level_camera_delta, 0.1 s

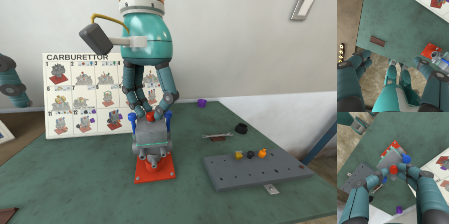R -35 106 200, 0 100 0, -83 0 56, 19, tips 0 -19 145, 12 17 146, -12 18 146. L -275 63 132, 1 100 1, 87 -1 49, 95, tips 0 56 146, 12 -55 147, -12 -56 147. Base. Head -9 29. Camera 284, 0 48 88, 100 0 0

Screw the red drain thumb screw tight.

R500500499500500500495t500504500i500495500m500496500 L500500500t500500500i500500500m500500500 B500500500 E501500
